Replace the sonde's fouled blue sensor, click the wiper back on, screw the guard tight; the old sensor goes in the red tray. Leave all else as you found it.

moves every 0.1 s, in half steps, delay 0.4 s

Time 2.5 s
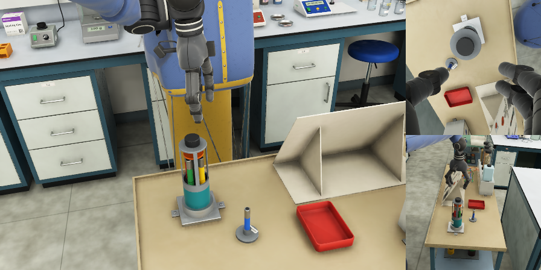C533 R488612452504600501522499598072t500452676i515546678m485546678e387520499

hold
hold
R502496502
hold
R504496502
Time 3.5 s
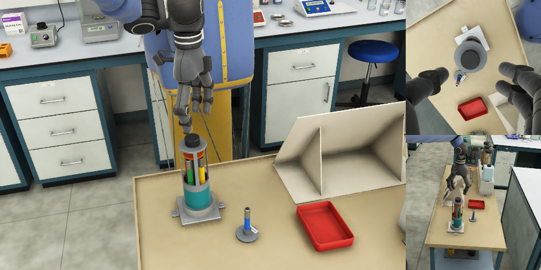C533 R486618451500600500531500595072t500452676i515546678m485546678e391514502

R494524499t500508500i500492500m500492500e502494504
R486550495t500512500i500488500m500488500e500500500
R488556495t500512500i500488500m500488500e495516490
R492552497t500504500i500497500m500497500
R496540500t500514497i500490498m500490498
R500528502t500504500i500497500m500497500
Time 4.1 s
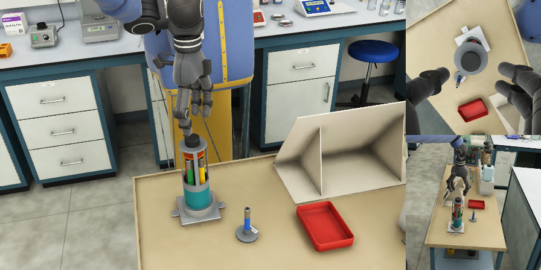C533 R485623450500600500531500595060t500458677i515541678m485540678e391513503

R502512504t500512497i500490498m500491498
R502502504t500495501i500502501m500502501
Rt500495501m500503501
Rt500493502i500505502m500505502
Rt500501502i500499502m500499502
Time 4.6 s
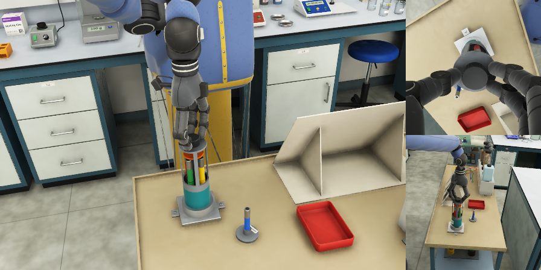C533 R483633449500600500531500595035t500472675i515529677m485529677e390517500

Rt500504500i500498501m500497501
Rt500505500i500497501m500496501
Rt500506499i500496500m500495500
Rt500501500i500495500
Rm500495500
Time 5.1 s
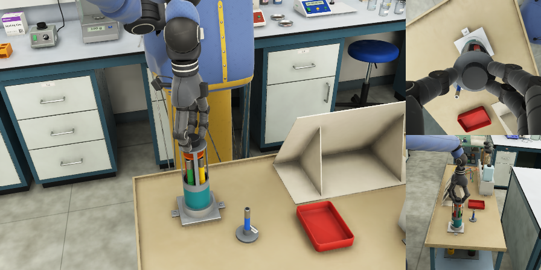C533 R483633449500600500531500595038t500469677i515529678m485529678e390518500

Ri500495500m500494500
Ri500495500
Ri500501500
Ri500501500m500494500
Rm500494500
R500504502498502502500
Rm500493499
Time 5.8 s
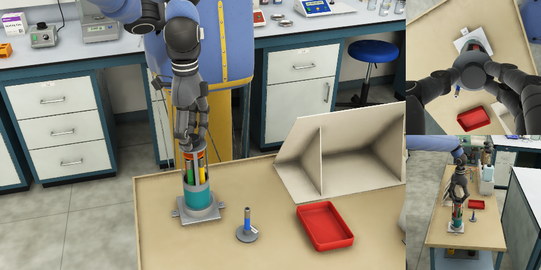C533 R483633450501600501531499595035t500468677i515525678m485526679e390518500

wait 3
Rt500507498i500496499m500495499
Rt500518494i500487496m500486496
Rt500529488i500479492m500478491
Rt500533486i500477491m500475490
R502502504498494502500m500476491
R502500502500458500500e506492503
R502498502500420500500
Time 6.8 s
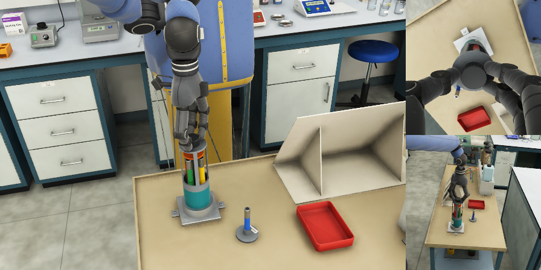C533 R483633449500600500532500595032t500469677i515524678m485524678e390518500

R504496504500402500500
R504496504500400502500e515480509
R504498504500398502500
R504498504500398500500e517476513
R502498504500400500500
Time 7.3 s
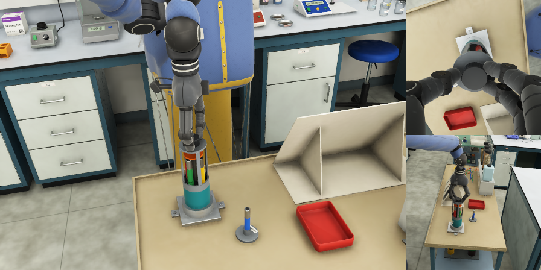C533 R483633449500600499494501600031t500469677i515523677m485523677e391515501

R502498504500400502500
R502498504500400502500e519478512
R502498506500400502500
R502498506500400502500
R502496506500400502500e521478514
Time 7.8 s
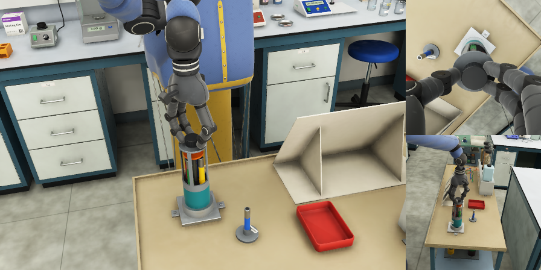C533 R484633450500600500411500546031t500469677i515523677m485523677e395508505

R502496506500400502500
R502494506500400502500e526474518
R501492506500400502500
R501492506498426502500
R502492504498466500500
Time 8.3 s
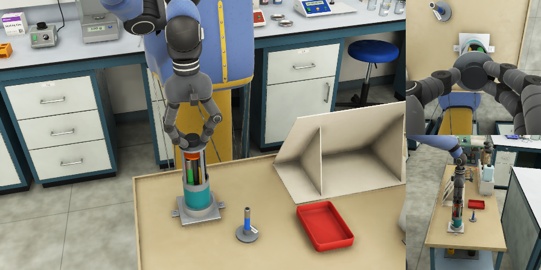C533 R484632450500600500406500465031t500470677i515523677m485523677e400501510

hold
hold
Rt500523492i500484495m500483495
R502494504t500507498i500495499m500495499
Rt500499500i500501500m500501500
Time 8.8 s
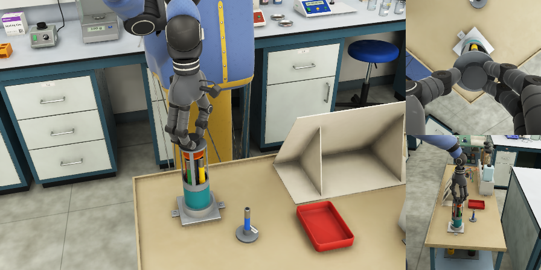C533 R484632450500600500444500417031t500470677i515523677m485523678e403497513

Rt500498500i500502500m500502500
R502494506500500500500t500493501i500503500m500503500
Rt500496500i500503499m500503499
Rt500499500
hold
R502496502500506500500
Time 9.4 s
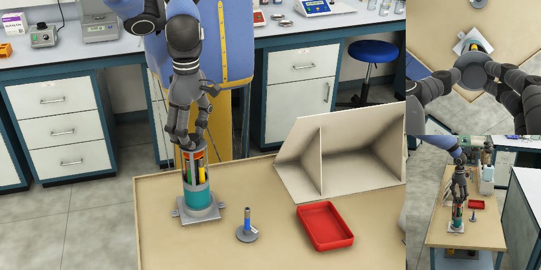C533 R484632450500600500444500417036t500468677i515527678m485526678e403497513

R502492502500526500500e480526478
R502488502500550500500e463546465
R500492500500574500500e467548465
R502496500500592500500e480538474
R504496502500600500500i500502501m500502501
R504496502500602500500m500503501
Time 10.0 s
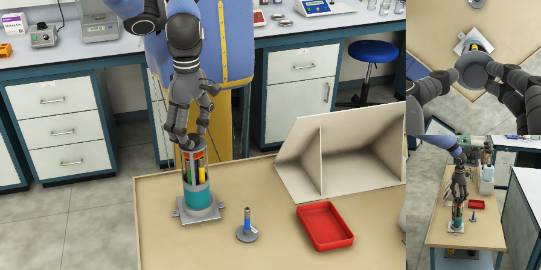C533 R484631450500600500433500425039t500467677i515529677m485528677e399501510

R502498502500602502500i500502501e490528479
R500498500500602502500
R500498502500600500500i500501500e489526483
R500498502500598500500
R502496502500596500500
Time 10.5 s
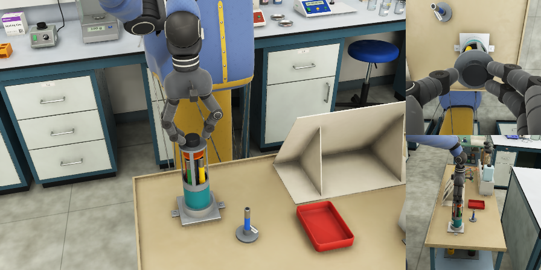C533 R484630450500600500400500503041t500467677i515530678m485530678e394509505

R502498502500596500500e491524485
R500498502500598500500
R500498502500598500500
R500498502500596500500e491524487
R500496502500596500500
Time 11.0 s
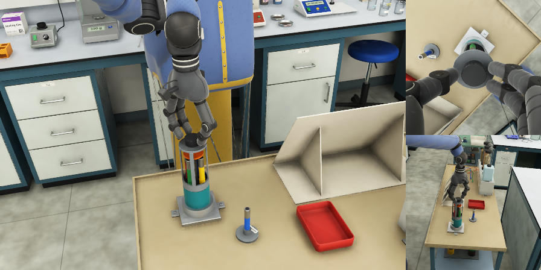C533 R484630449500600500449500586042t500467677i515531678m485531678e391515501

R500496504500596500500
R500498504500596500500e493522487
R500498502500598500500
R500496504500596500500e495520488
R500498504500596500500
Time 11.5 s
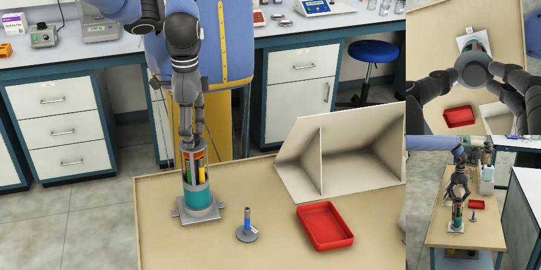C533 R483630449500600500528500596042t500467677i515531678m485531678e388521498

R502496504500596500500e495520490
R500498504500598500500
R502498506500596500500e495518490
R502498506500596500500
R502498504500596500500e500500500
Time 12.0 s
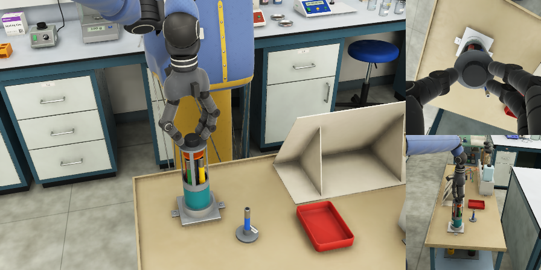C533 R483630450500600500593500537042t500467677i515531678m485531678e386526496

R502500504500594500500e502488506
R502500504500590500500e500498502
R502502504500592498500
R502504504500594498500e493524489
R502502502500578500500
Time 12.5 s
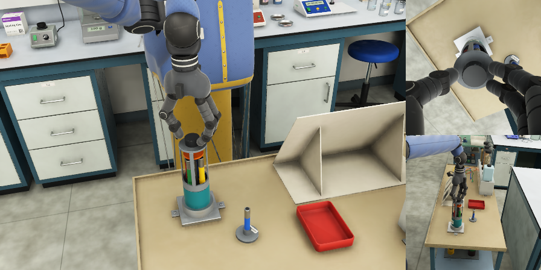C533 R483631450500600500587500451042t500467677i515531678m485531678e386527495

R502498504500540500500
R502498504500512500500
hold
hold
Rt500505500i500495500m500495500
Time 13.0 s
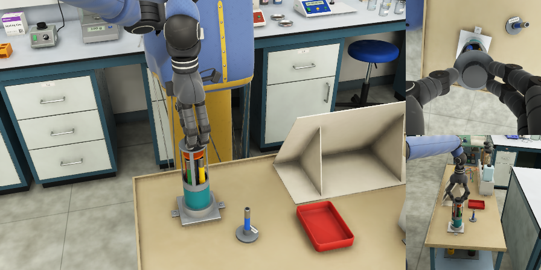C533 R483632450500600500528500404042t500467677i515531678m485531678e385530493

hold
Rt500505500i500495500m500495500
Rt500505500i500495500m500495500
Rt500505500i500495500m500495500
Rt500504499i500497499m500497499
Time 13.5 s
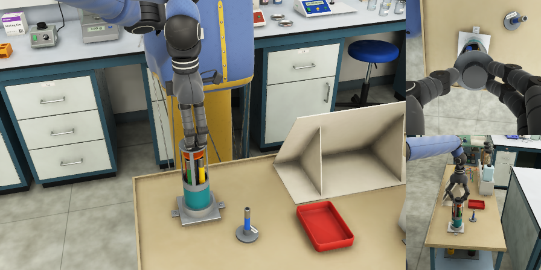C533 R483632450500600500526500404035t500470677i515528678m485528678e385530493

Rt500515494i500488496m500488496
Rt500526488i500480492m500480492
R502496504500480500500t500530486i500477491m500477491
R502496502500442500500i500476491m500476491e500492504
R500494502500414500500
R500494502500404500500e505486508
R502494502500400500500
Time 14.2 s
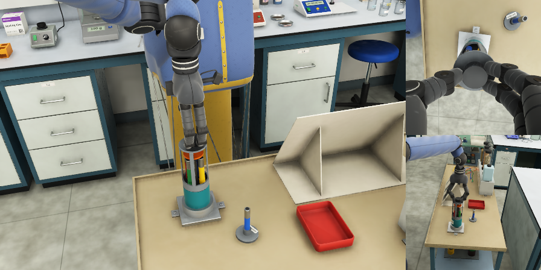C533 R483632450500600500528500404027t500475676i515525678m485524678e385530493

R502494502500400500500e507484507
R502494502500402502500
R502494502498400502500e509482507
R502494502498400500500
R502494502500400500500e507484507
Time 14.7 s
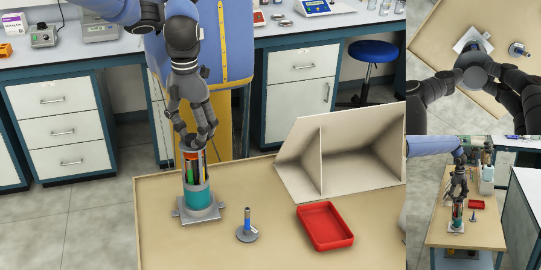C533 R483632450500600500589500454027t500475676i515524678m485524678e386525496

R502494502500402502500
R504494504500402502500e513480509
R504494504500400500500
R504494504498400500500e511480511
R502494504498402500500
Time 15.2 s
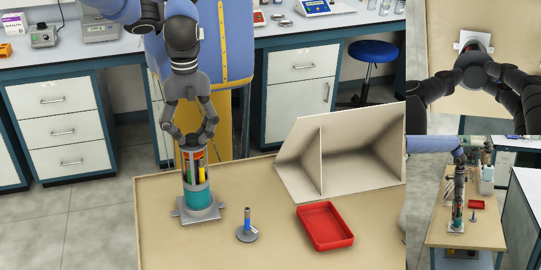C533 R483632449500600500586500551027t500475676i515524678m485524678e388520498

R504494504500402500500e513480509
R502496504500400502500
R502494504498400500500e515478511
R502494506498402500500
R502496506500402500500
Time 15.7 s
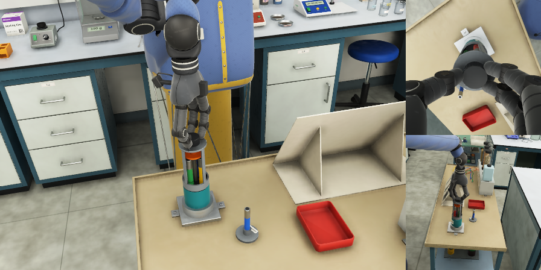C533 R483632449500600500520500598026t500475676i515524677m485524678e391515501

R502496506500400500500e515480513
R502496506498400500500
R502496506498402500500
R502496506500402500500e517478515
R501496506500400500500
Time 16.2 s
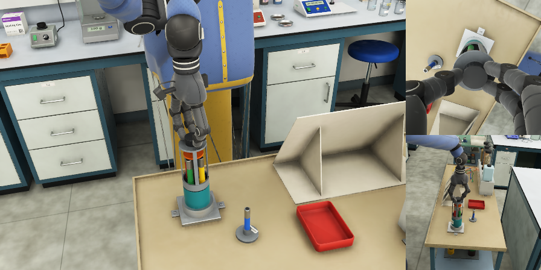C533 R484631449500600501434500575026t500475676i515524678m485524678e395508505

R501494506500400500500
R500494504500402500500e517478515
R500492504500402500500
R500492504500402500500
R500490504500408500500e520478518
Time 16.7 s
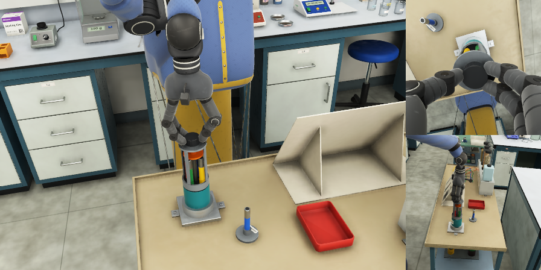C533 R484631450500600500400500493026t500475676i515524678m485524678e400501510

R500490504500442500500e513484513
hold
R500492504500496500500
hold
hold
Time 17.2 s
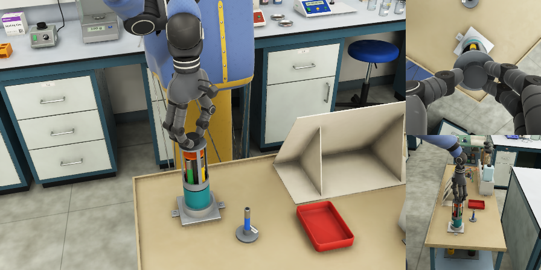C533 R484631450500600500441500419027t500475676i515524678m485524678e405495515

Rt500522491i500482494m500482494
Rt500508497i500494498m500494498
Rt500499500i500501500m500501500
Rt500498500i500502500m500502500
Rt500497500i500503500m500503500
R502494502t500496500i500503500m500504500
Rt500495500i500504500m500505500
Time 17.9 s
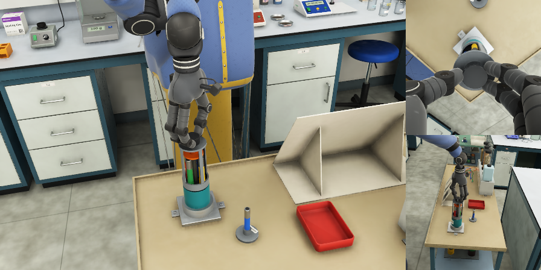C533 R484631450500600500444500417029t500474676i515526678m485525678e405495515

hold
Ri500502500m500502500
hold
R502498504498504500500
R502494504498524500500e474528478
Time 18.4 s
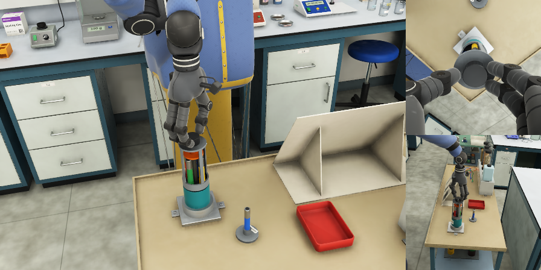C533 R484630450500600500444500417040t500468676i515531678m485531678e405495515

R502492504500548500500e450558456
R500494500500572498500e437586439
R500498500500588500500e453576448
R502498500500596500500
R506496503500600500500
R504496504500600500500e490526481
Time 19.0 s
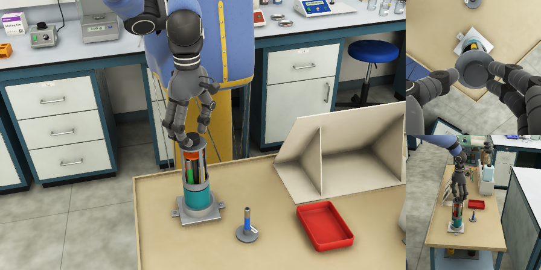C533 R484630451500600500426500433042t500467676i515531678m485531678e396505508

R502498502500598500500
R500498500500596500500
R500498500500594500500e497516490
R500498502500590500500e502504498
R502496504500588500500
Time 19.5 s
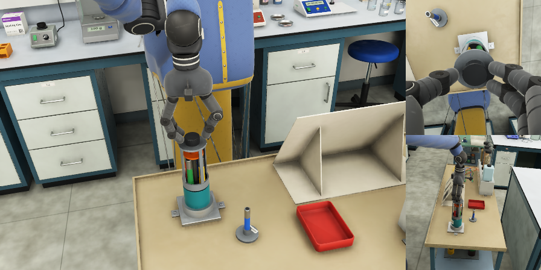C533 R484629450500600500402500517042t500467676i515531678m485531678e391514502

R502496502500590500500
R500498500500594500500e493522487
R500498500500596500500
R500496504500596500500
R500498504500598500500e491522489
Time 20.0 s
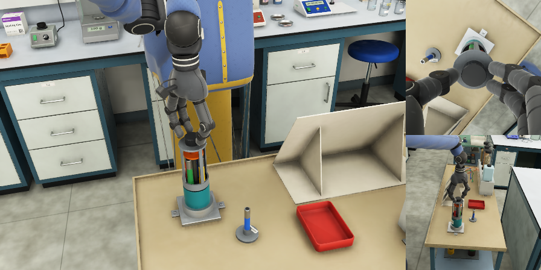C533 R484629450500600500448500586042t500467676i515531678m485531678e389518500

R500496502500598500500
R500496504500596500500
R500498504500596500500e491522489
R500498504500596500500
R500496504500596500500e495518490
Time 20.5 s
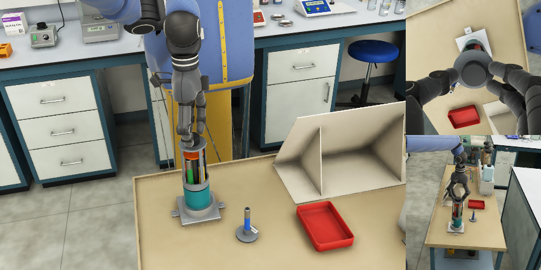C533 R483630449500600500544500590042t500467676i515531678m485531678e387523497

R500498504500598500500
R500498504500596500500e495516492
R502498504500592500500e502490506
R502496506500590500500e503486508
R502496506500592500500
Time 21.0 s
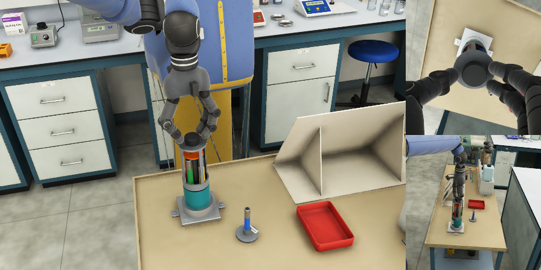C533 R483630450500600500595500531042t500467676i515531678m485531678e386527495

R502502504500594498500e491520491
R502504502500596500500
R502502504500594500500
R504502504500590500500e495514492
R502502504500566500500e500498502
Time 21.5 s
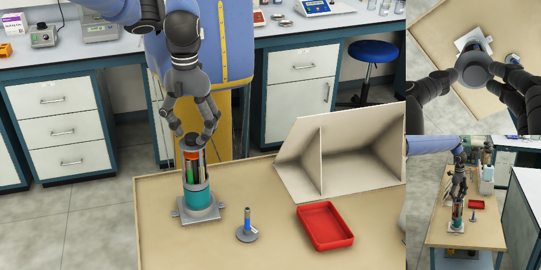C533 R483630450500600500585500447042t500467676i515531678m485531678e386527495

R502498504500530500500
hold
hold
Ri500499500m500499500
Rt500504500i500495500m500495500
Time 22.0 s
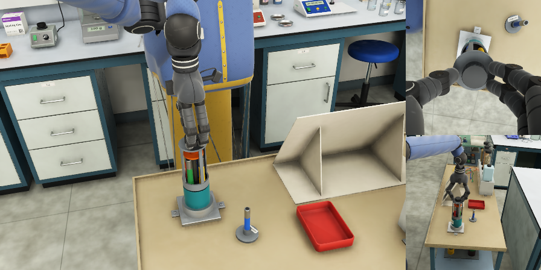C533 R483631450500600500527500404042t500467676i515531678m485531678e386529494

hold
Rt500504500i500495500m500495500
Rt500504500i500495500m500495500
Rt500504501i500495500m500499500
Rt500504501i500499500
Rt500506498i500494498m500494498
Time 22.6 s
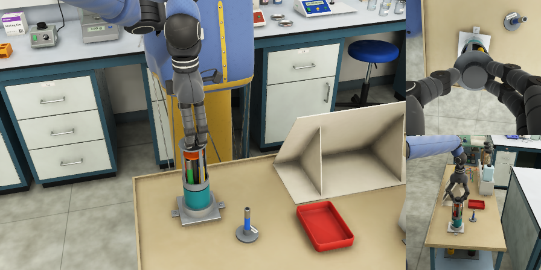C533 R483631450500600500527500404034t500470676i515527678m485527678e386529494

Rt500517493i500485495m500484495
Rt500520491i500482493m500481493
Ri500483494m500482494
R500496504500476500500t500521492i500482494m500481494
R500496504500436500500t500524490i500480493m500479493e500490504
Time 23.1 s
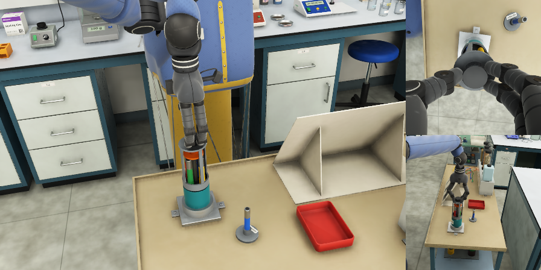C533 R483631450500600500527500404028t500474676i515525678m485525678e386529494

R500496502500410500500t500527488i500477492m500477492
R500496502498402500500t500529487i500476491m500475491e505484508
R500494502498400500500
R500496502500400502500
R502496502500402502500e509484507
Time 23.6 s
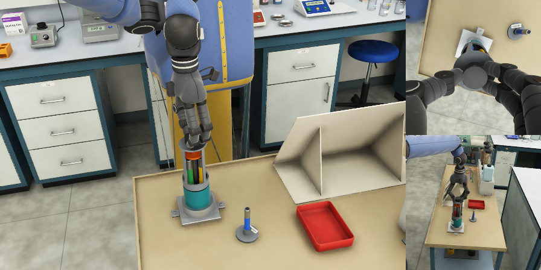C533 R483631450500600500562500422027t500475676i515524678m485524678e386527495

R502496502500402500500
R502496502500400500500e507482509
R502496502500400502500
R502496502498402502500
R502496502500402500500e509484509
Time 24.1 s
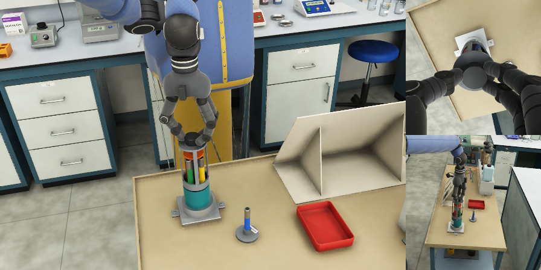C533 R483631450500600500600500502026t500475676i515523678m485524678e387522498

R502496502500402500500
R504496504500400500500e513480509
R504496504498400500500
R504496504498402500500
R504496504498402502500e515480511
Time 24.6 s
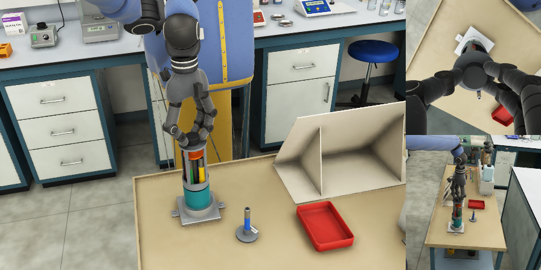C533 R483631449500600500559500581026t500475676i515523678m485524678e390517500

R504496504500400502500
R504496506500400500500e515478513
R502496506500400500500
R502496506498402500500
R502496506498402500500e515478513
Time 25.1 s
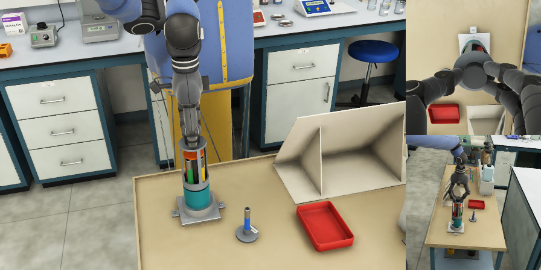C533 R484631449500600500471500596026t500474676i515523678m485524678e394511504

R502496506500400500500
R502496506500402500500
R502496506500402500500e517478517
R502496506500400500500
R501494506500402500500
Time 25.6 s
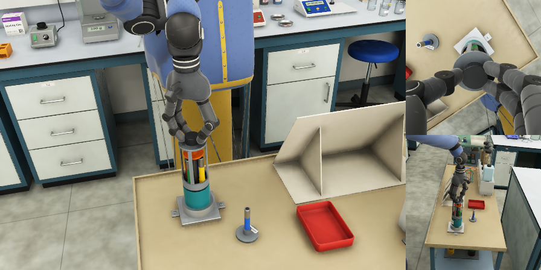C533 R484631450500600500406500535026t500475676i515523678m485524678e398504508

R501494506500402500500e517478517
R501492506500402500500
R501492506500414500500
R501492506500450500500
hold
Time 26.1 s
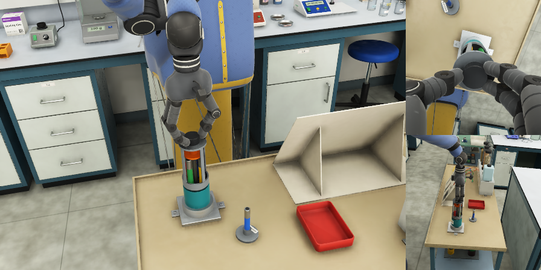C533 R484630450500600500416500446026t500475676i515523678m485524678e403497513

R500492504500498498500
hold
hold
Rt500520493i500484495m500484495
Rt500505499i500496499m500496499
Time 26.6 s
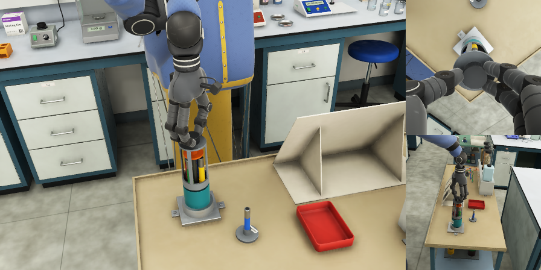C533 R484630450500600500444500417026t500475676i515524678m485524678e405494516

Rt500499500i500501500m500501500
Rt500498500i500502500m500502500
Rt500497499i500503499m500503499
Rt500495499i500505499m500505499
Rt500495500i500505500
Rt500497500i500504500
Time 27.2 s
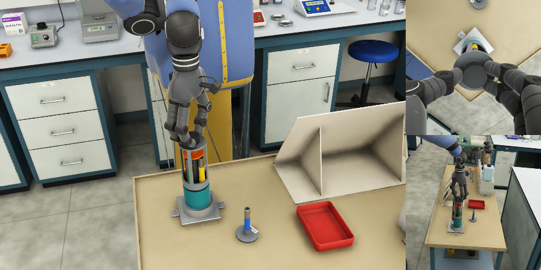C533 R484630450500600500444500417032t500472677i515527679m485527679e405494516

R502498502500508502500i500502500
R502494502500528502500e480528476
R502492502500552500500e448562452
R500494500500578498500e435586439
R500498500500594500500
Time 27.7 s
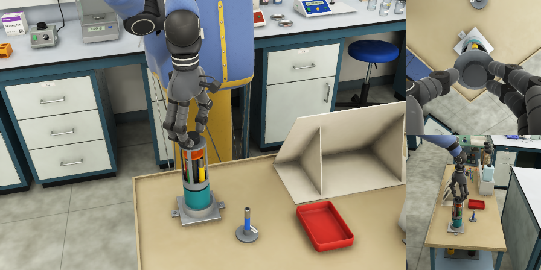C533 R484630450500600500442500418041t500468676i515532678m485531678e405494516

R502498502500600502500
R506496505500602502500
R504496504500600500500
R500498500500598500500
R500498500500596500500e493524485
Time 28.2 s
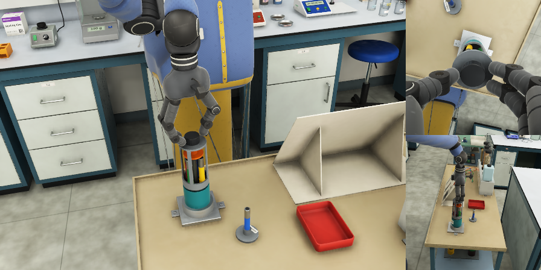C533 R483629450500600500403500476041t500468676i515532678m485531678e394509505

R502498500500594500500
R502496502500590500500e497510492
R500496502500590500500e499506494
R500496502500594500500
R500498502500596500500e493524487
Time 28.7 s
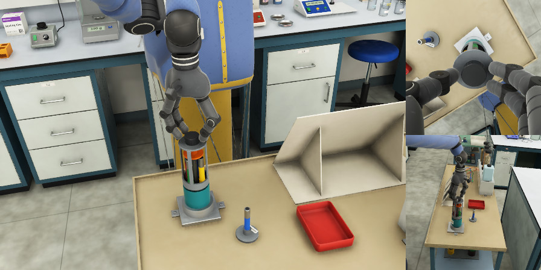C533 R484629450500600500427500569042t500468676i515532678m485531678e390515501

R498500502500598500500
R500496502500598500500
R500496504500596500500e495520488
R500498504500596500500
R500498504500596500500
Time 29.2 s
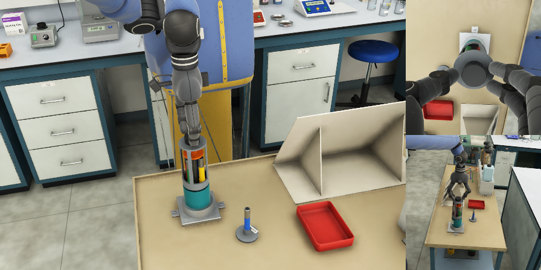C533 R483629449500600500498500600042t500468676i515532678m485531678e388519499

R500498504500596500500e495520488
R500498504500596500500
R502496504500598500500
R502496504500596500500e497520490
R502498504500594500500
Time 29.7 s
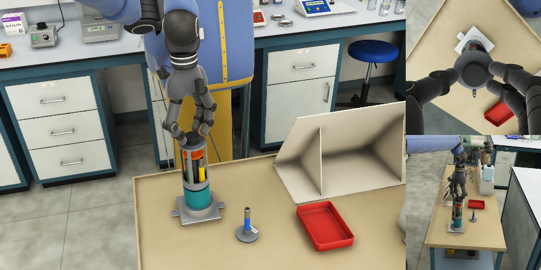C533 R483629450500600500577500564042t500468676i515532678m485531678e386524497

R501498506500592500500e498506496
R500498504500590500500e502486506
R502496504500592500500e502492504
R502500506500596500500
R502504504500596498500e493524489
